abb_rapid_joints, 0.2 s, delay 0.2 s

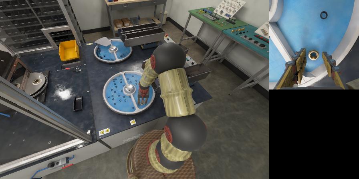R joints 8 10 42 105 0 22 16, 466 -60 28, 0 0 -100, -40 -91 0, 45. Torso joints 263. Base. Camera 46 167 902, 55 -19 -81, -33 -94 0
MoveAbsJ [7.8,10.4,42.3,105.2,-0.3,22.0,16.2], vmax, fine, tool0;
g_MoveTo 45.0;
Set_torso [262.7];
Set_base [0.0,0.0,0.0];

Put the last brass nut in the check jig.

MoveAbsJ [8.1,10.4,42.3,105.2,0.7,22.1,15.1], vmax, fine, tool0;
g_MoveTo 23.0;
Set_base [-0.1,0.1,0.0];
